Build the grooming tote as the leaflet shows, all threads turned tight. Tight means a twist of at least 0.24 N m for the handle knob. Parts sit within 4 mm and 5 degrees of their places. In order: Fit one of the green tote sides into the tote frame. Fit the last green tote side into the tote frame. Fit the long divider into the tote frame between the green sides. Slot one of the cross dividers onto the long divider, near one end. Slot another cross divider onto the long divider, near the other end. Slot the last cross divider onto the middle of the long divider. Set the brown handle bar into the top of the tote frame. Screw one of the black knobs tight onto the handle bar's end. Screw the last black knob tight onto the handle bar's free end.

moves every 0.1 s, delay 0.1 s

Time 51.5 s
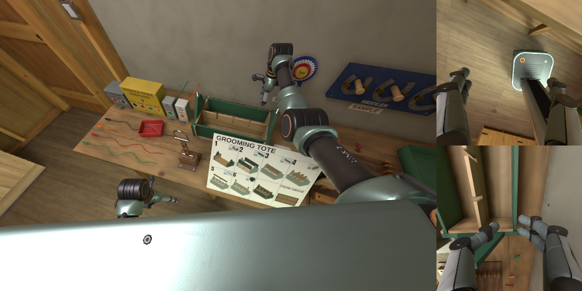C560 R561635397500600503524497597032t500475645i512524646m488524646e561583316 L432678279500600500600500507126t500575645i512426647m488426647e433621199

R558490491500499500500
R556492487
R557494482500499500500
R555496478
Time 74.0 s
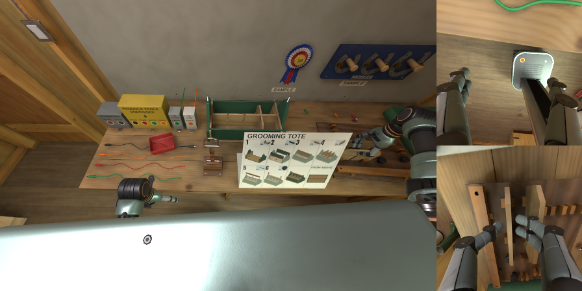C560 R665658337500600503506497600016t500483646i512517646m488516647e623588268 L432678279500600500600500507126t500575645i512426647m488426647e433621200

R499511499t500505500i500495500m500495500
R499507499t500505500i500495500m500495500
Rt500505500i500495500m500495500
Rt500501500i500495500m500495500
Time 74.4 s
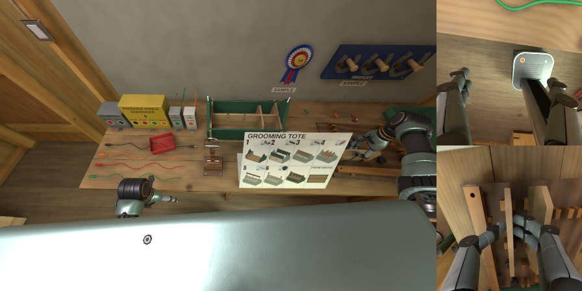C560 R665662337500600504506496600006t500488646i512512647m488512647e622589269 L432678279500600500600500507126t500575645i512426647m488426647e433621200

Rt500505498i500497499m500496499
Rt500513493i500491495m500490495
R498498499t500522488i500486493m500485492
R497495499t500523487i500484492m500483491
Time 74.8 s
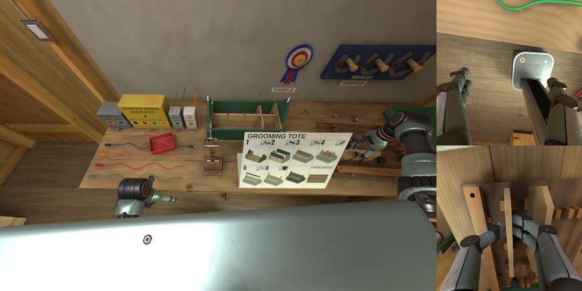C560 R665662337500600504506496600004t500489645i512510646m488510647e622590269 L432678279500600500600500507126t500575645i512426647m488426647e433621200

R497485499t500522488
R498475499
R499460499
R498450500
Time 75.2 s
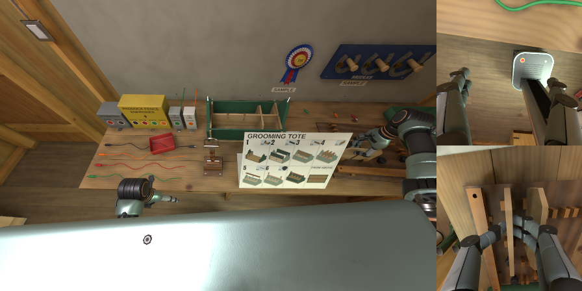C560 R664655337500600504506496600003t500490645i512510646m488510646e625586266 L432678279500600500600500507126t500575645i512426647m488426647e433621199

R495444506500499500500
R489448513500498500500
R482458527500495500500
R475469537500493500500
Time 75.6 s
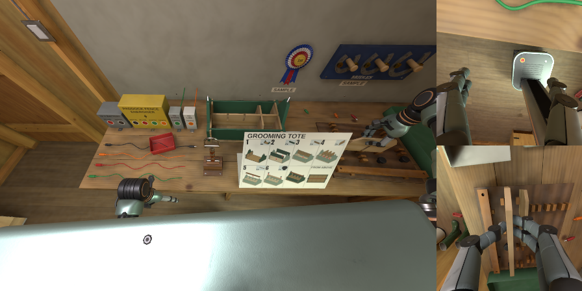C560 R661634342501600504504496600003t500490645i512510646m488510646e627580269 L431678279500600500600500507126t500575645i512426647m488426647e432621200

R469475544500491500500
R468475544500490499500
R467474542500489499500
R466473539500488499500
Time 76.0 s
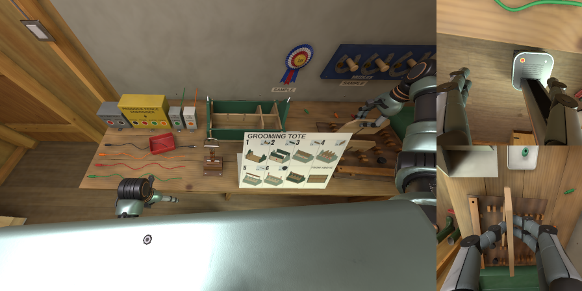C560 R648623361500600504489496599003t500490645i512510646m488510646e615582288 L432678279500600500600500507126t500575645i512426647m488426647e433621199

R465472538500486499500
R465472536500486499500
R462472535501485499500
R460473533501484499500
